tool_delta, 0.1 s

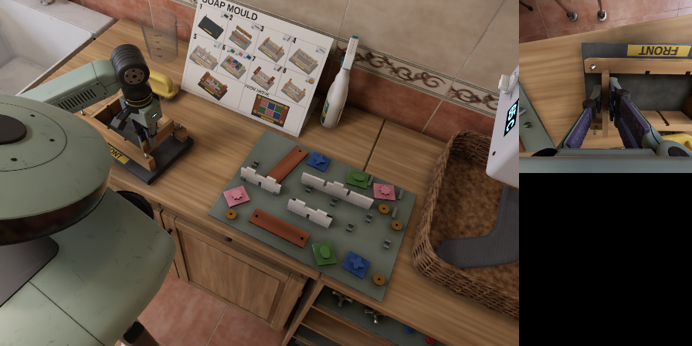R -236 817 656, 1 100 -1, -82 1 57, 9. Base. Camera 911, 6 82 57, 100 -7 0

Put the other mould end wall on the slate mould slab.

R500500505500500500491 B500500500
